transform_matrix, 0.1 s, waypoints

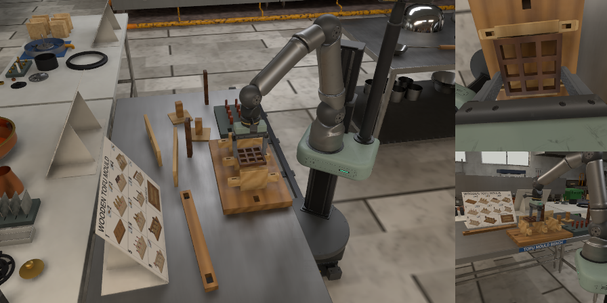R 423 -201 139, 7 5 -100, 59 -81 0, 97. Base. Camera 1421 211 969, -71 -36 -61, -45 90 -1
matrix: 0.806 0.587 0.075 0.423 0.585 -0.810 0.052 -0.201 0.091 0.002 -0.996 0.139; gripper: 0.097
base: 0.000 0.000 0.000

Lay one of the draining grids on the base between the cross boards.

matrix: 0.806 0.588 0.072 0.422 0.586 -0.809 0.051 -0.201 0.088 0.001 -0.996 0.133; gripper: 0.087
